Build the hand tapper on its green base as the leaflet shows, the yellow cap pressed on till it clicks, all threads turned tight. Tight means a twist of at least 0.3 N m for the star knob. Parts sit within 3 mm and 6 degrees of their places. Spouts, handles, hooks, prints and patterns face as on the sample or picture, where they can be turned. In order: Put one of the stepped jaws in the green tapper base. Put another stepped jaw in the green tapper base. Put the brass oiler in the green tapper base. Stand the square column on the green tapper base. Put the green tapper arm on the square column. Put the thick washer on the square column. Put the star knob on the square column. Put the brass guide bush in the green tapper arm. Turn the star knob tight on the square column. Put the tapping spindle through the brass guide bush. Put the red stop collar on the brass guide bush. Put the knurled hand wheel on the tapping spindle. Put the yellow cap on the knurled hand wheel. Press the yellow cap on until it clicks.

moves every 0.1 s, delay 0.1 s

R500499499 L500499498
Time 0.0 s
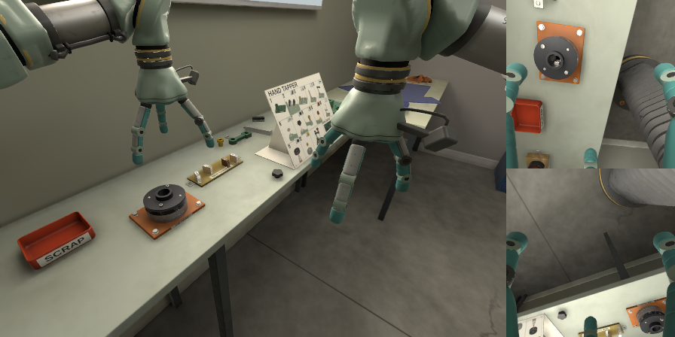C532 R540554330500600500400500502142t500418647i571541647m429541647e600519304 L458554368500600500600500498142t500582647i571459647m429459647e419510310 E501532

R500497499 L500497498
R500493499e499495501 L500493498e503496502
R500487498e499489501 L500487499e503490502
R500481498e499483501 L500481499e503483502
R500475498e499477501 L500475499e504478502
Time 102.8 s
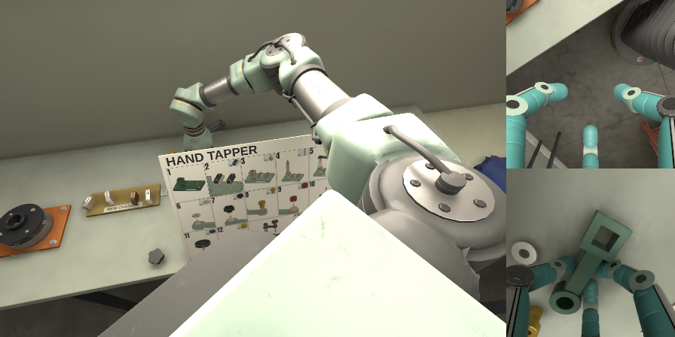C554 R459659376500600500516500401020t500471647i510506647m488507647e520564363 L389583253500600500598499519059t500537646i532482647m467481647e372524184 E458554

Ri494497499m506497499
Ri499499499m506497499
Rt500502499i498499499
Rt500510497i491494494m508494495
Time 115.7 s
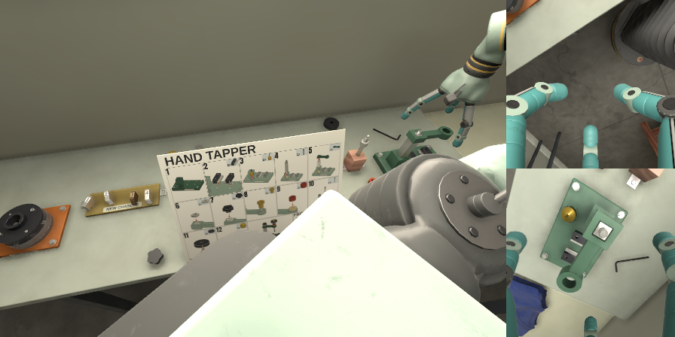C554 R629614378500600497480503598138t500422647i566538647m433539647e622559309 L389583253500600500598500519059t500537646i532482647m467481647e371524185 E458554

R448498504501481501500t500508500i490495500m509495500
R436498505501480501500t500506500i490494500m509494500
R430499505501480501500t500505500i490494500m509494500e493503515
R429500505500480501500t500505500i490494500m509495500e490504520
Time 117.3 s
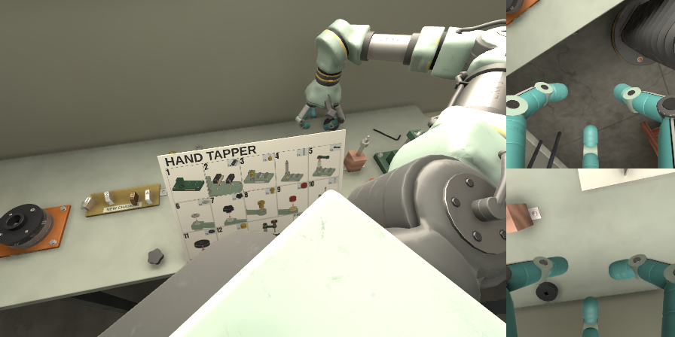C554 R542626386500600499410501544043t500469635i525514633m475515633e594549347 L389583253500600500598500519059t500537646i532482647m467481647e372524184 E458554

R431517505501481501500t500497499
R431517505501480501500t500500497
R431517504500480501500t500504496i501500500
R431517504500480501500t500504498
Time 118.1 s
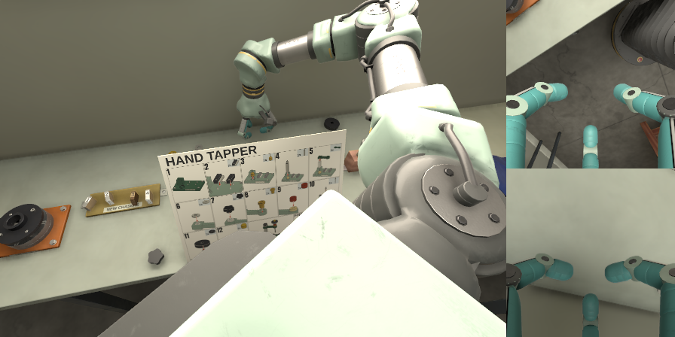C554 R495638390500600499400500499037t500472632i522512632m478513632e552551365 L389583253500600500598500519059t500537646i532482647m467481647e372524184 E458554

R432517505501480500500e424515503
R431517505501480500500e423517497
R432517505501480501500e423521492
R437517504501480501500
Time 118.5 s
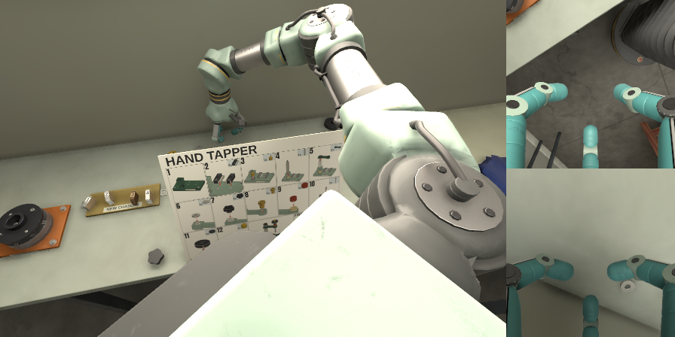C554 R472644392500600500403500476040t500472632i524514632m476514632e527555365 L389583253500600500598500519059t500537646i532482647m467481647e372524184 E458554

R447518503501480501500
R462517502501482501500
R477515501501485500500
R489511500501490500500
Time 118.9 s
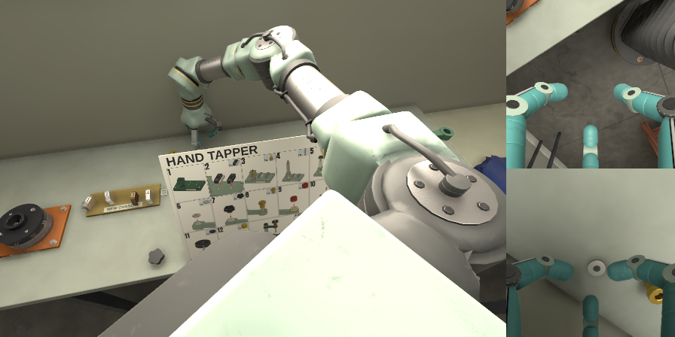C554 R455651394500600500411500455040t500472632i524514632m476514632e510563360 L389583253501600500598499519059t500537646i532482647m467481647e373524184 E458554

hold
hold
hold
hold
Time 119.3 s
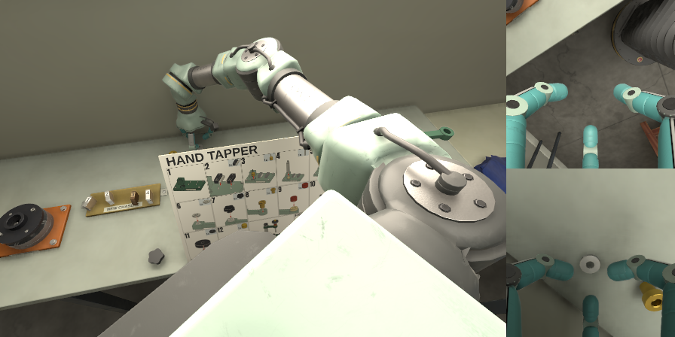C554 R453654394500600501414500449040t500472632i524514632m476514632e508565359 L389583253500600500598500519059t500537646i532482647m467481647e372524184 E458554

hold
hold
R502498500
R503498500
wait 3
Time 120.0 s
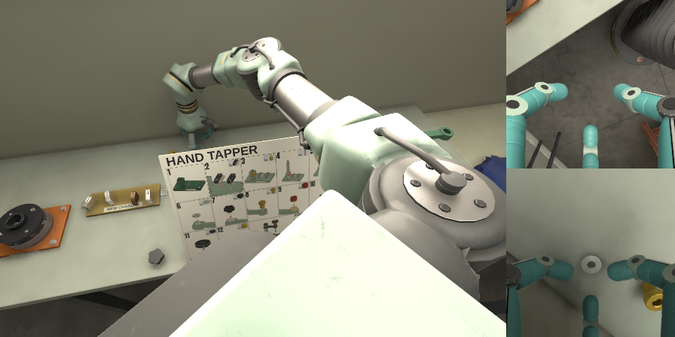C554 R453653394500600501414500449040t500472632i524514632m476514632e508565359 L389583253500600500598499519059t500537646i532482647m467481647e372524184 E458554

R500512499
R499524499501500501500
R499529498
R500523498
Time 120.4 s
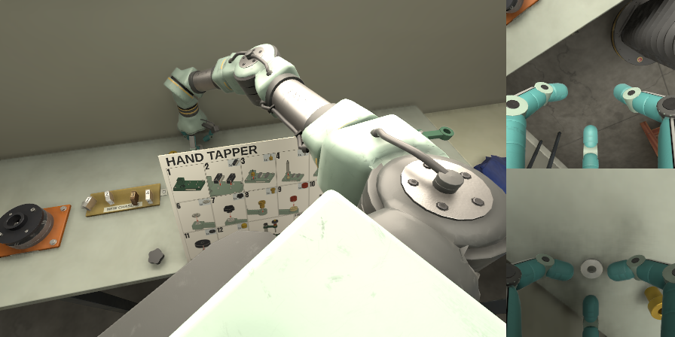C554 R453660394499600501414500449040t500472632i524514632m476514632e506569357 L389583253500600500598499519059t500537646i532482647m467481647e372524184 E458554

R501513499
hold
hold
Rt500505500i497499501m503498500
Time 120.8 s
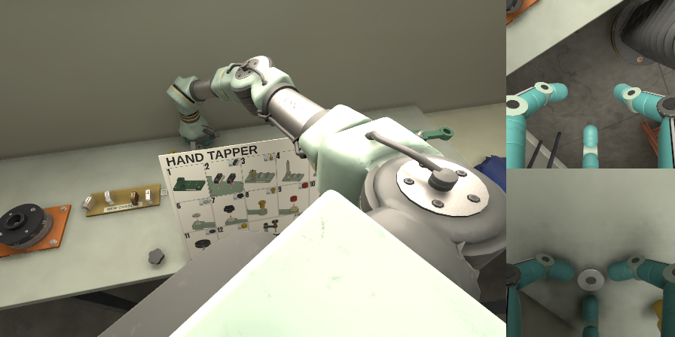C554 R452663395499600502414500449040t500472632i524514632m476514632e505572357 L389583253500600500598499519059t500537646i532482647m467481647e372524184 E458554

Rt500506500i497498501m504498500
Ri497498501
Rt500503501i497498501m504498501
Rt500502501i496498501m504498501
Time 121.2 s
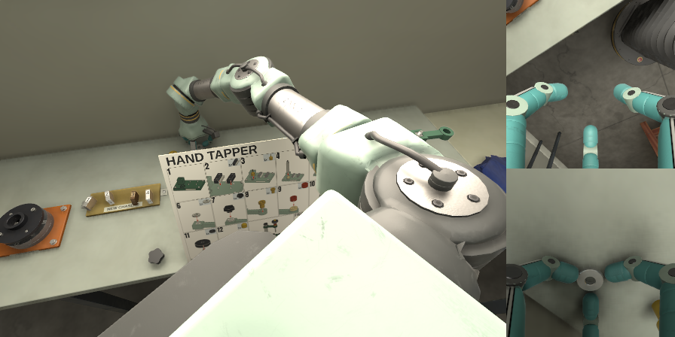C554 R452663395499600502414500449031t500478632i521512632m480512632e505572356 L389583253501600500598499519059t500537646i532482647m467481647e372524184 E458554

Rm504498501
Rt500503500i496498501m504497500
Rt500503500i496498500m504497500
Rt500504500i496498500m504497500
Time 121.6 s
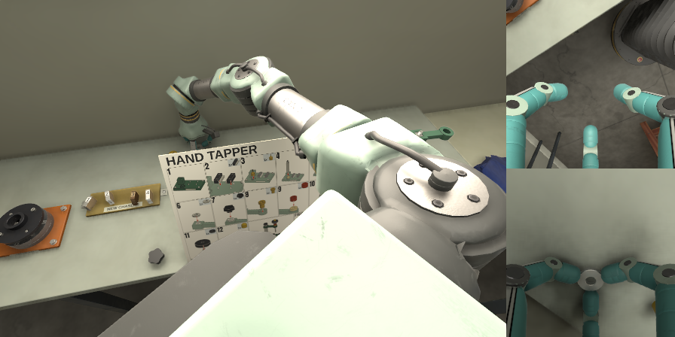C554 R452663395499600502414500449023t500480633i517510632m484509633e505572357 L389583253500600500598499519059t500537646i532482647m467481647e372524184 E458554

Rt500500499i499499499m502499498
Rt500502498i496498498m504497497
Ri496498497
R503500499m504498498
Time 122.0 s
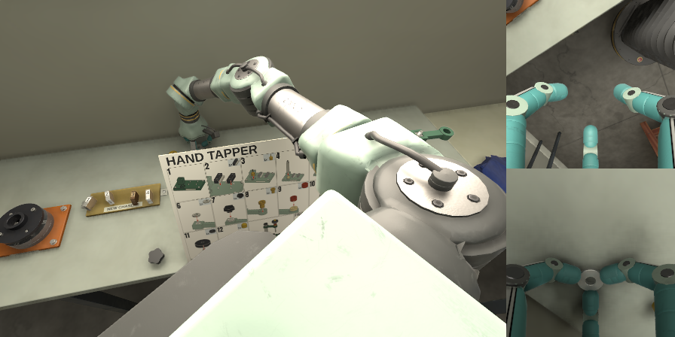C554 R452663395499600502414500449022t500480632i517510632m484509632e505572356 L389583253501600500598499519059t500537646i532482647m467481647e372524184 E458554

R503496499
R503492499
R502489498
R502488498
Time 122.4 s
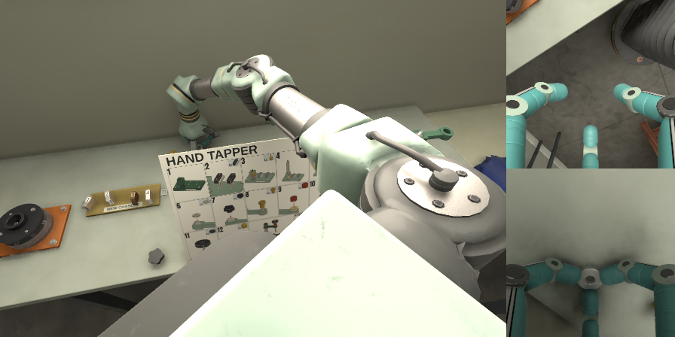C554 R453661394499600502414500449021t500480632i517509632m485509632e506571357 L389583253501600500598499519059t500537646i532482647m467481647e372524184 E458554

R502490498i496497498m504498497
R502493499
hold
Rt500503498
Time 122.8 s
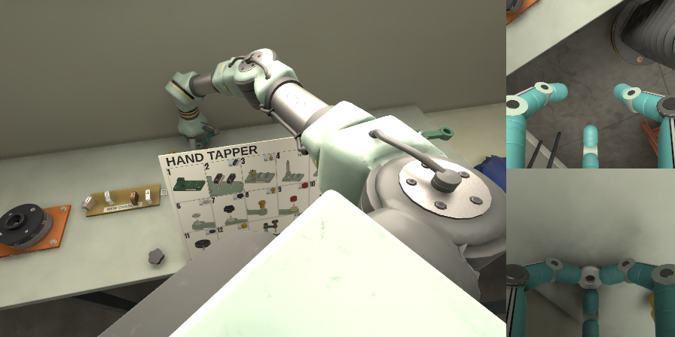C554 R453659394499600502414500449021t500480632i517509632m485509632e507569358 L389583253500600500598499519059t500537646i532482647m467481647e372524184 E458554

hold
hold
R511493498
R523486496
R542480494
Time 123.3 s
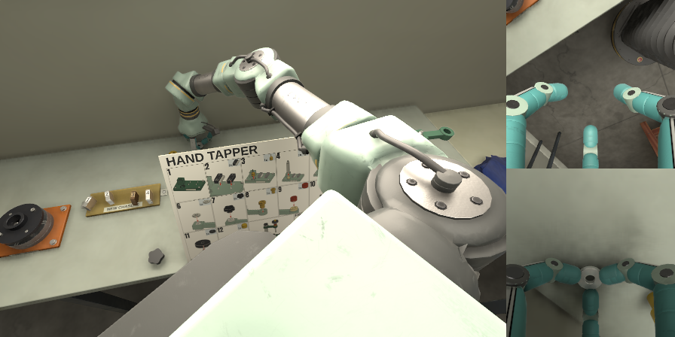C554 R455658394499600502414500449021t500480632i517509632m485509632e510567359 L389583253501600500598499519059t500537646i532482647m467481647e373524184 E458554

R556478491
R566479490
R570479490
R570480490
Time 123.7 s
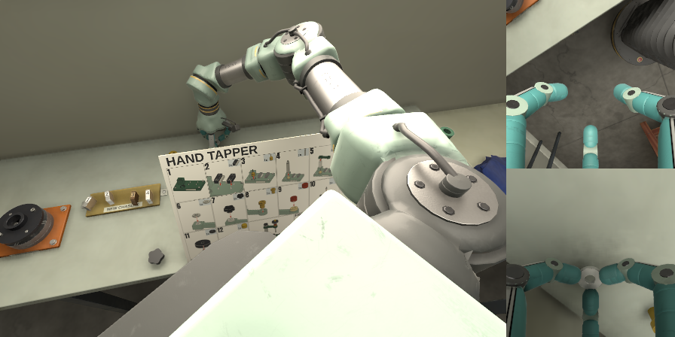C554 R474651391499600502414500449021t500480632i517509632m485509632e532558365 L389583252500600500598499519059t500537646i532482647m467481647e372524184 E458554

R569480490
R569480489
R569480489
R569480489e563484487 Le499501503
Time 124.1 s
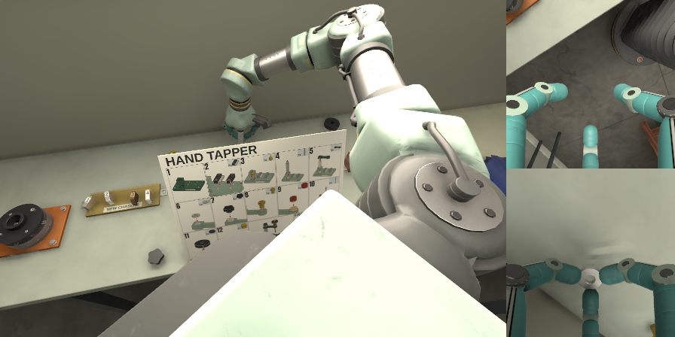C554 R497645388499600502414500449021t500480632i517509632m485509632e556552364 L389583253500600500598499519059t500537646i532482647m467481647e372524184 E458554

R569480490
R568480489
R569480490e563500473
R568480490e562504468
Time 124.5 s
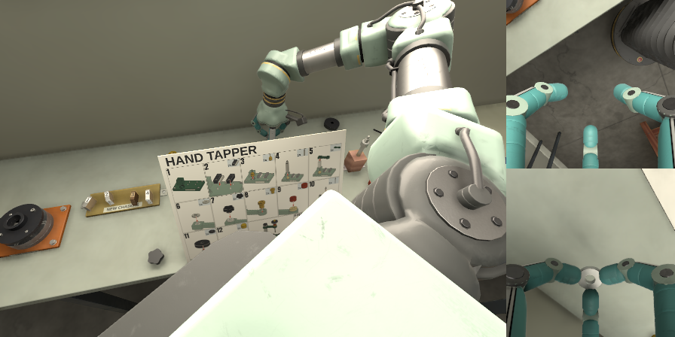C554 R520639385499600502414500449021t500480632i517509632m485509632e579549357 L389583253500600500598499519059t500537646i532482647m467481647e372525184 E458554

R569480490500500499500
R568480490
R568480489
R568480489
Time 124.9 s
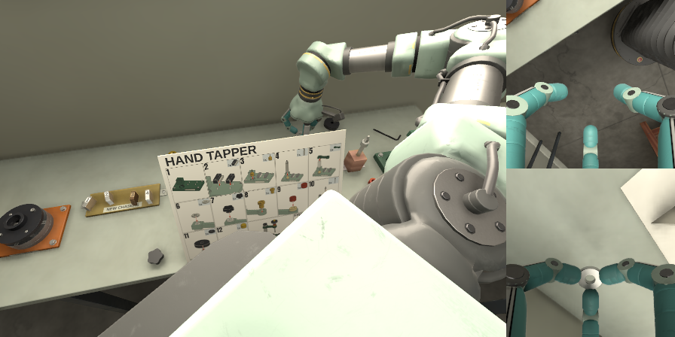C554 R543632382499600502414500449021t500480632i517509632m485509632e599551343 L389583253500600500598500519059t500537646i532482647m467481647e371525184 E458554

R568479489499500499500
R569480490
R568480490
R569480490e529510456
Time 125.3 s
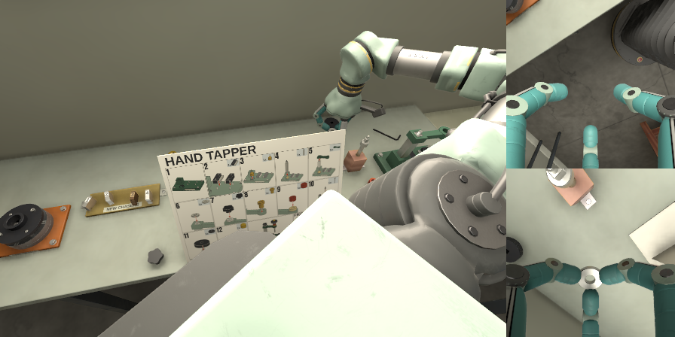C554 R566626379499600501414500449021t500480632i517509632m485509632e613556327 L389583253500600500598500519059t500537646i532482647m467481647e371525184 E458554

R568479490e525507458
R568480489e521505461
R568480489
R568481489i497496497m503497498
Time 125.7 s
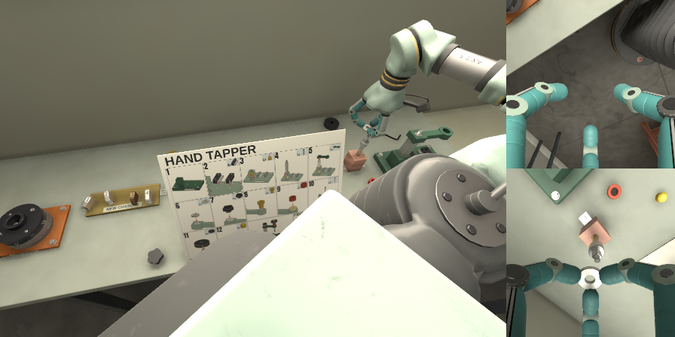C554 R589620377499600501414500449021t500480632i517509632m485509632e621558313 L389583253500600500598500519059t500537646i532482647m467481647e371525185 E458554

R567481490
R560485491
R551489492
R536495493
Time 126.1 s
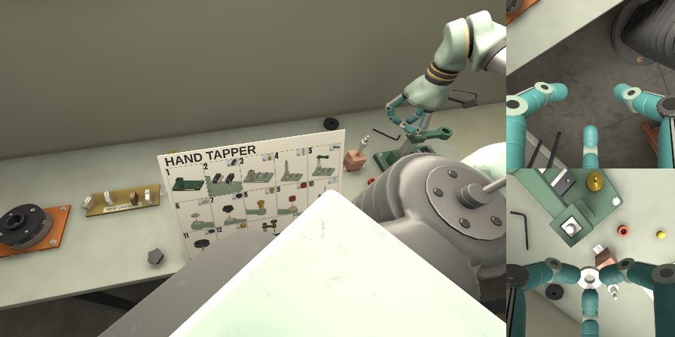C554 R609615374499600501414500449021t500480632i517509631m485508632e624554304 L389583253500600500598500519059t500537646i532482647m467481647e371525185 E458554

R524499495
R512501497
hold
hold
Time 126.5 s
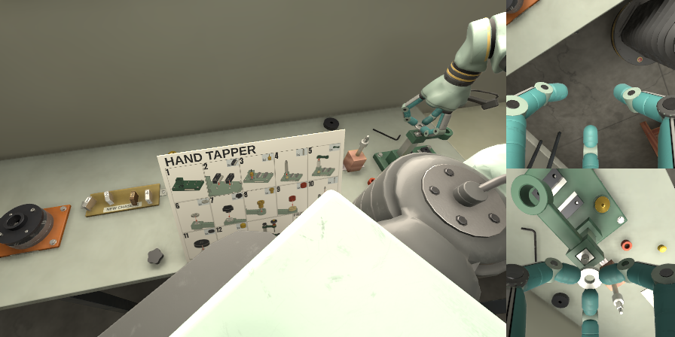C554 R616615373500600501414500449021t500480632i517509631m485508632e625554302 L389583253500600500598500519059t500537646i532482647m467481647e371525185 E458554

hold
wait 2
R499499498e500503500
R498499498e500503500
Re499504502
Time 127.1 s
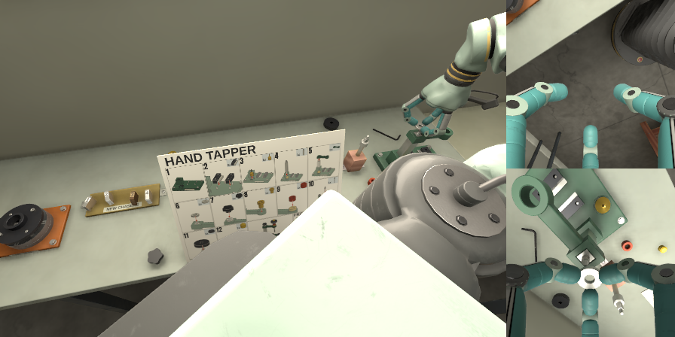C554 R615615373500600501414500449021t500480632i517509631m485508632e625554302 L389582253500600500598500519059t500537646i532482647m467481647e371524185 E458554

hold
hold
hold
hold
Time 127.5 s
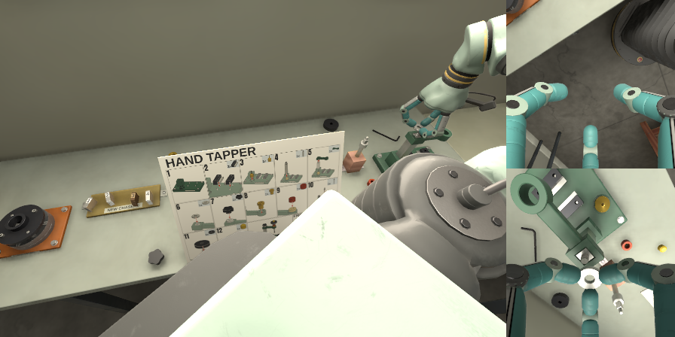C554 R615617373500600501414500449021t500480632i517509631m485508632e625556302 L389584253500600500598500519059t500537646i532482647m467481647e371525185 E458554

R507501498501500499500
R512503498
R512506498
R507506499
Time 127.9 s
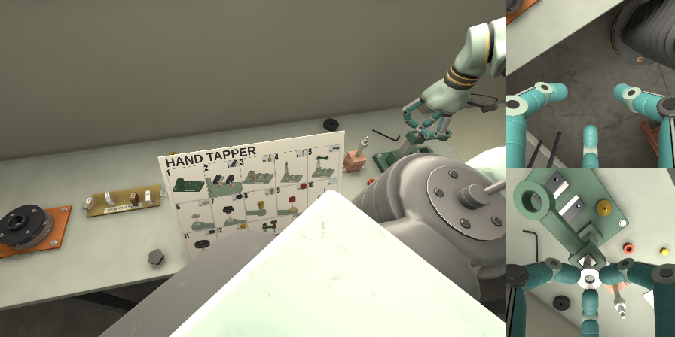C554 R618618373501600502414501449021t500480632i517509631m485508632e625556302 L389584253500600500598500519059t500537646i532482647m467481647e371525185 E458554

R502506499
R500505499
R499505498
R500506498
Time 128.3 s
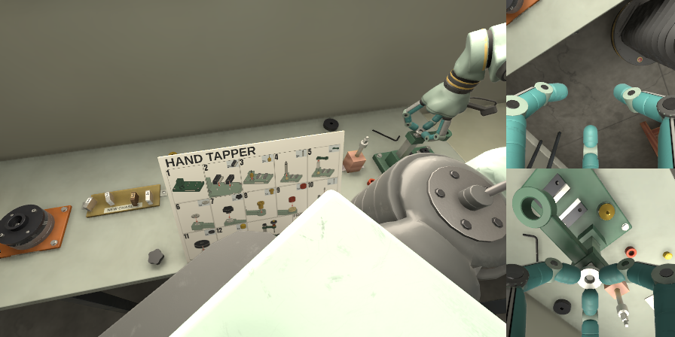C554 R619620373501600502414501449021t500480632i517509631m485508632e625557302 L389584253500600500598500519059t500537646i532482647m467481647e371525185 E458554

R500506498
R500506498
hold
R500501499
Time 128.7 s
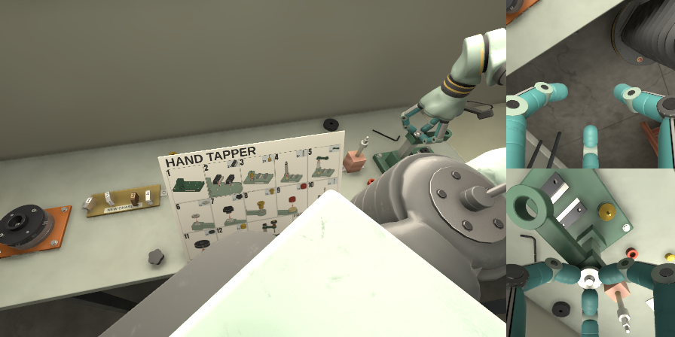C554 R619623373501600502414501449021t500480632i517508631m485508632e625558302 L389584253500600500598500519059t500537646i532482647m467481647e371525185 E458554

Ri497498499m503498499
hold
hold
Rt500502499i498499499m502499499
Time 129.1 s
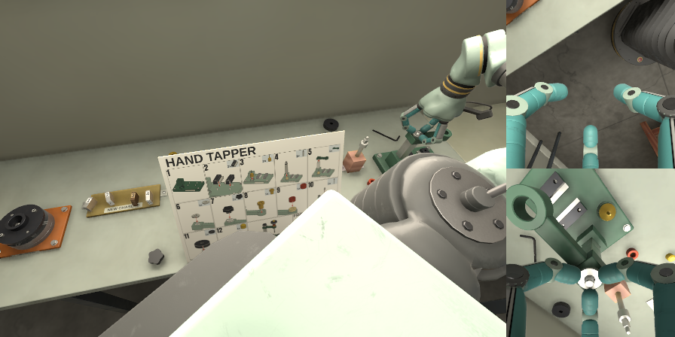C554 R619623373501600502414501449021t500480632i517508632m485508632e625558302 L389584253500600500598500519059t500537646i532482647m467481647e371525185 E458554

Rt500499500i500500499m500500499
Rt500498500i501501500m499501500
Rt500497500i503502500m497502500
Rt500496500i504502500m496502500
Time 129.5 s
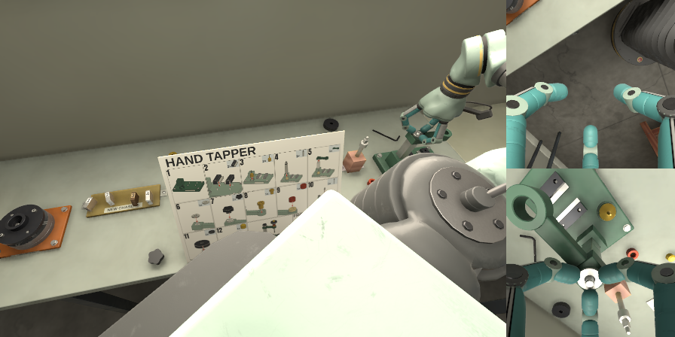C554 R619623373501600502414501449024t500478632i518508632m484509632e625558302 L389584253500600500598500519059t500537646i532482647m467481647e371525185 E458554

Rt500496500i504503500m494503500
R500498498m495503500
Ri502503501m497503501
Ri501502501
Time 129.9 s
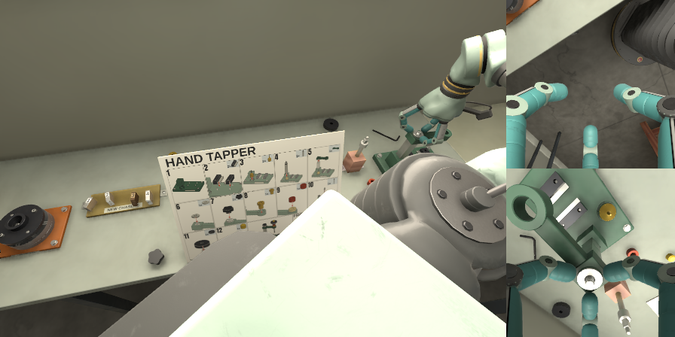C554 R619623373501600502414501449034t500474632i522512632m478512632e625558302 L389584253500600500598500519059t500537646i532482647m467481647e371525185 E458554

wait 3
R500489498
R500479498
R500475499
R500479499
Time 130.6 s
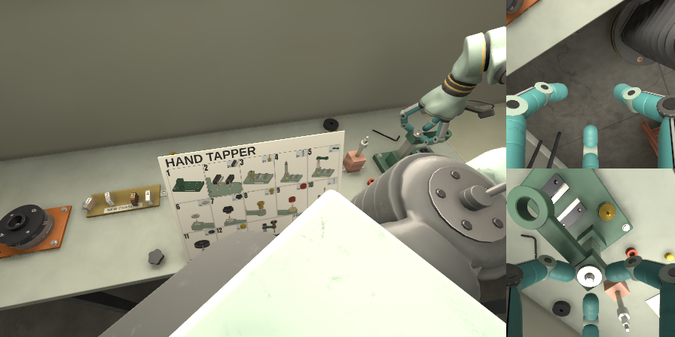C554 R619619373501600502414502449035t500474632i522512632m478513633e625556301 L389584253500600500598500519059t500537646i532482647m467481647e371525185 E458554

R500487499
hold
hold
hold
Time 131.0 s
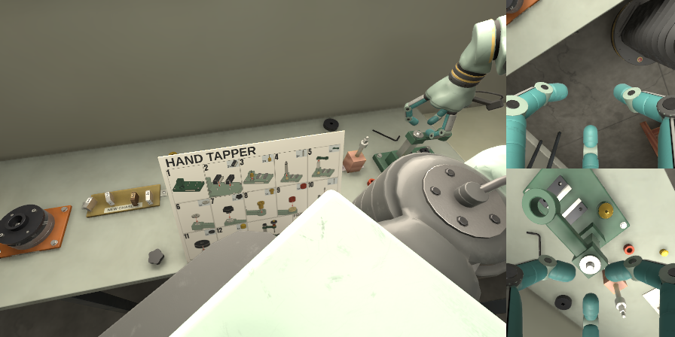C554 R619615373501600502414501449035t500474632i522512632m478513633e625554302 L389584253500600500598500519059t500537646i532482647m467481647e371525185 E458554

Rt500500501
Rt500494506i506504506m494503506
Rt500481512i521512514m479512514
Rt500460515i533520515m466519515
Rt500453509i538522509m461522509
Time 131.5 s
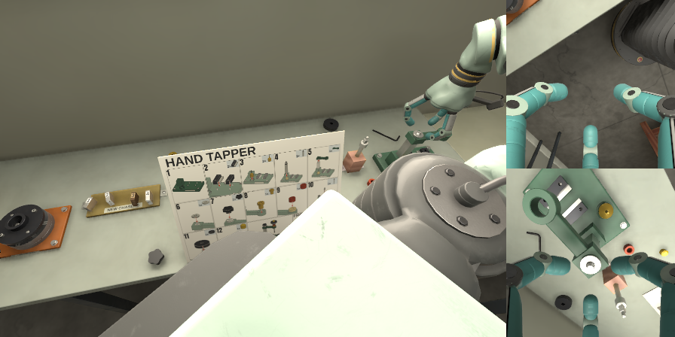C554 R619615373501600502414501449075t500455645i540523646m460523646e625554302 L389584253500600500598500519059t500537646i532482647m467481647e371525185 E458554

Rt500465502m473516502
Rt500481498i518510498m482511498
Rt500493498i509505498
hold
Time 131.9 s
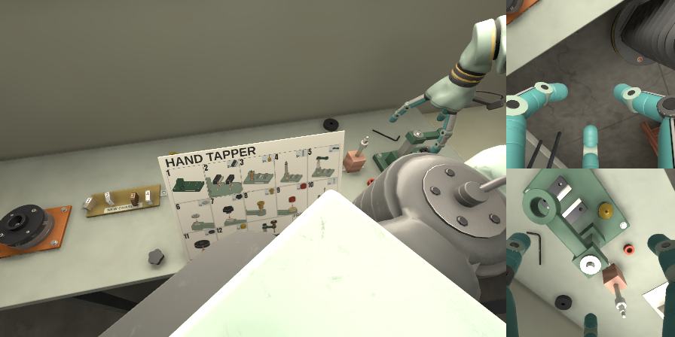C554 R619615373501600502414501449142t500419647i569540647m430541647e625554302 L389584253500600500598500519059t500537646i532482647m467481647e371525185 E458554

R498499499t500505500i497499499m503498499e499505502 L501500499500499500500t500497500i497502500m503502500
R489499502t500516500i490494500m510494500 L504504502500492500500i495502499m505503499
R477498507t500514500 L508510506500485500500i497501500m503502500
R460499514t500509499i491495499m508495499 L514519512500479500500t500496500i495503499m505503499
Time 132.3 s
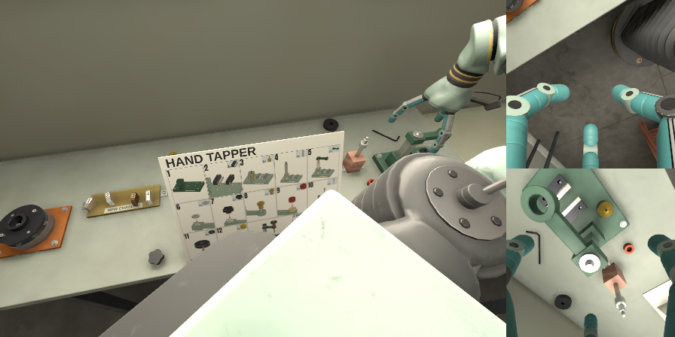C554 R616616374501600502414501449125t500432647i562536647m438536647e625556303 L390586254500600500597500526052t500534646i529483646m471483646e370526186 E458554

R446499519t500504499i491495499m508495499 L519526516500477500500t500491498i489507497m511507497
R436501520t500503500i491495500m509495500e486503534 L522530519500477500500t500500501i501500500m499500500
R432502518t500504500i490494500m510494500e484505535 L523531520500477500500t500503501i504498501
R432504513t500506500i489494500m510494500 L524531520501477500500t500505501m494496502
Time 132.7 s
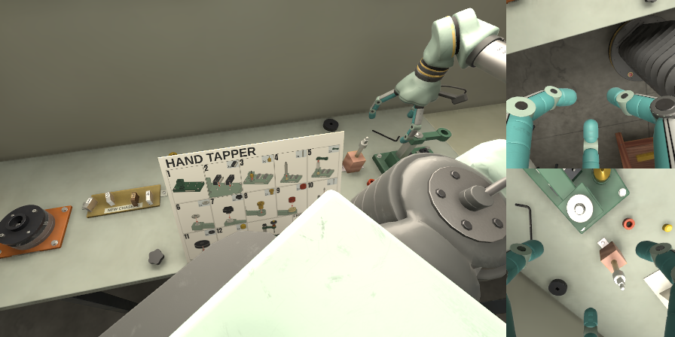C554 R597616380501600502414502449107t500436647i552530647m448530647e621556313 L396595260500600499586500550045t500532647i526485646m474485646e368530196 E458554

R432504509t500508500i490494500m510494500 L524530519501476500500
R432505504t500508500i490494500m510494500 L524530519501476500500
R431507501t500508500i490494500m510494500 L524531519500476500500
R431509499t500508500i490494500m510494500 L523531520500477500500
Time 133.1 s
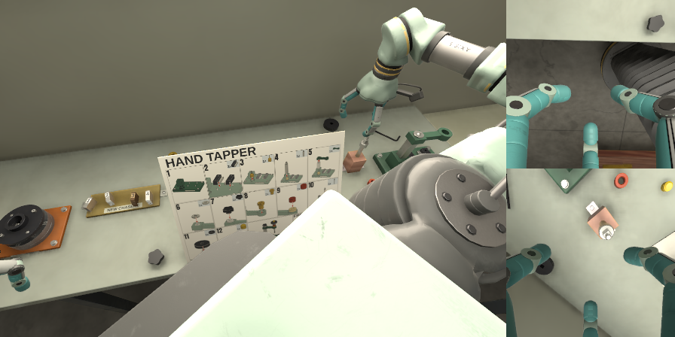C554 R574619383501600502414502449082t500446647i540523647m459523647e614555325 L404605267500600500569500572051t500534647i529483646m471483647e367536208 E458554

R431510498t500508500i490494500m510494500 L523531521501477500500
R431510497t500510500i490494500m511494500 L523531520501476500500
R431510497t500512500i495497500m505497500 L524531520501476500500
R431510497t500512500i496498500m505497500 L524531519501476499500
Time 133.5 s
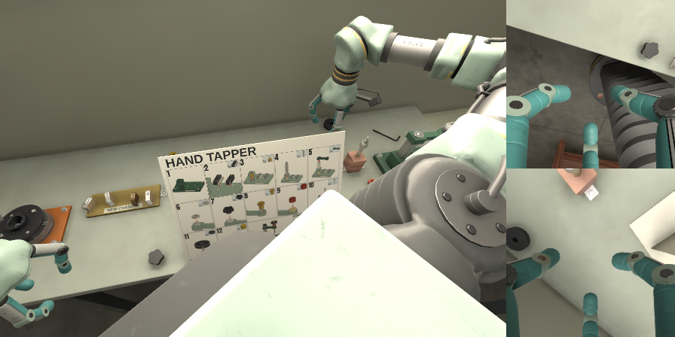C554 R551622383501600502414502449057t500457647i529516647m471517647e604552338 L412616274500600500547500588051t500534647i529483646m471483647e368545221 E458554

R431510497t500512500 L524531520501477499500
R431510496t500502499i494497498m507496498e448490539 L524531520500477500500
R431510496t500502500i499500500m501499500e444491538 L523531520500477500500
R431510497500500501500t500502499i497498499m503498499e440493536 L523530520500476500500
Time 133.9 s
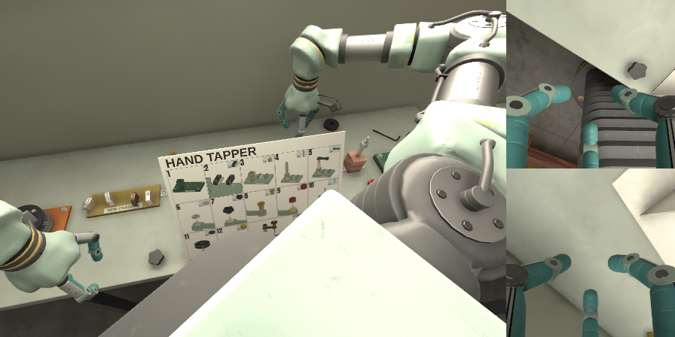C554 R528627382501600502414502449045t500466646i525515646m475514646e588549351 L420627282500600499522500597051t500534647i529483646m471483647e372555233 E458554

R432510497t500507499i495497499m505497499 L523531520501476500500
R432510497t500499500i501500500m499501500 L524530520501476500500
R431510496t500500501i503502501m497502501 L524531519501477500500
R431510497t500499501 L524531519501477500500
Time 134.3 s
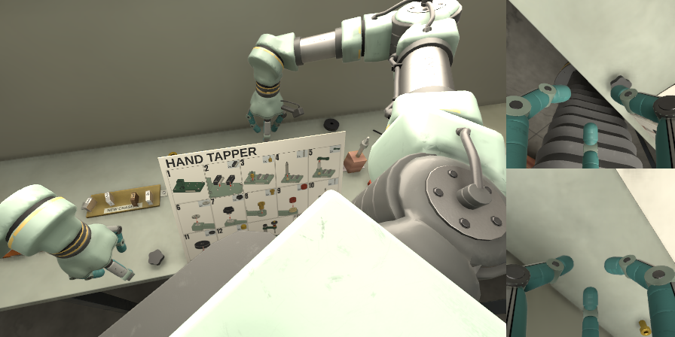C554 R505631382501600501414501449043t500468646i524514646m476514646e568548360 L428638289500600500495500600051t500534647i529483646m471483647e377566242 E458554

R431510497 L523530519500477500500
R431510497 L520526518500476500500
R431510496 L517522515500477500500
R431510497500499501500e430509503 L512516510501480500500
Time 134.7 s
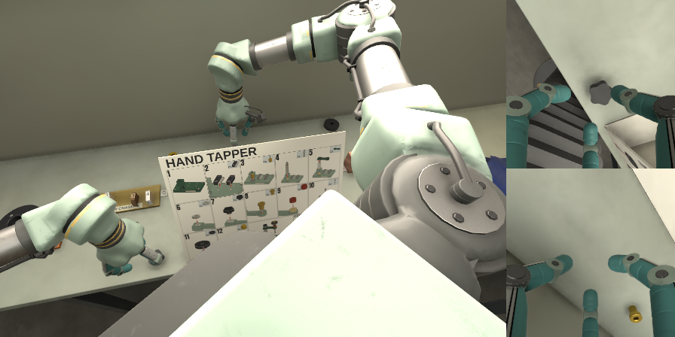C554 R482635381501600501414501449046t500469647i527516647m473515647e546551365 L435647295500600499468501595051t500534647i529483646m471483647e384576249 E458554

R431510496 L509510506501485500500
R432510497 L505505502501491500500
R432511496500500500500 L502501500
R432511497
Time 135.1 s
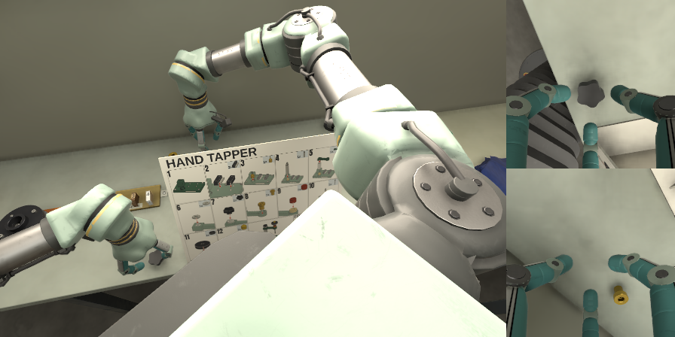C554 R459639381500600501414501448046t500469647i527516647m473515647e523555364 L438651297500600500455500589051t500534647i529483646m471483647e387580250 E458554

R433511496
R441511497
R452513497
R469513498
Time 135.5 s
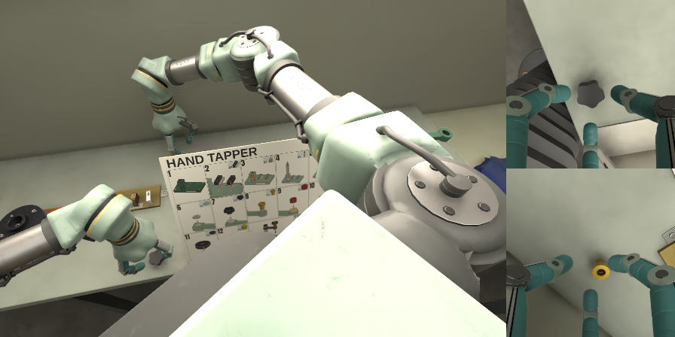C554 R438643380501600500414501448046t500469647i527516647m473515647e501561356 L438651297500600500455500589051t500534647i529483646m471483647e387580250 E458554

R482512498500500501500
R493507498
hold
hold
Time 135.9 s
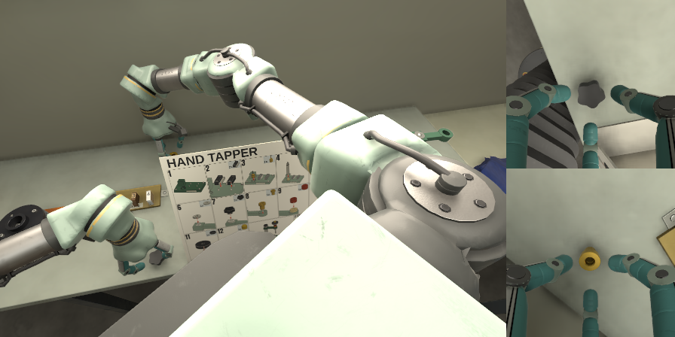C554 R433647380500600500414500448046t500469647i527516647m473515647e495564353 L438651297500600500455500589051t500534647i529483646m471483647e387580250 E458554

hold
hold
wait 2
R503498499
L500499498
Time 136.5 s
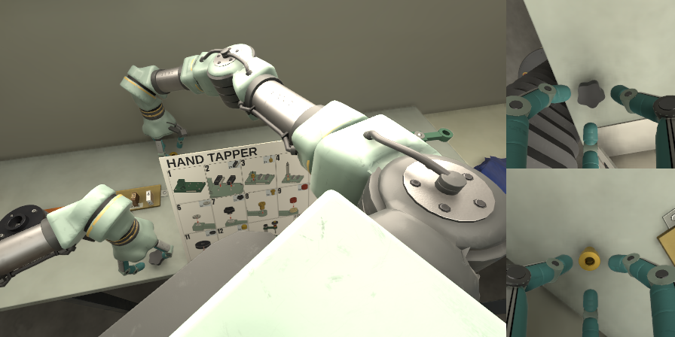C554 R433647380500600500414500448046t500469647i527516647m473515647e495564353 L438651297500600500455500589051t500534647i529483646m471483647e387580250 E458554

hold
hold
hold
L501509499500499501500
L502519499499498501500
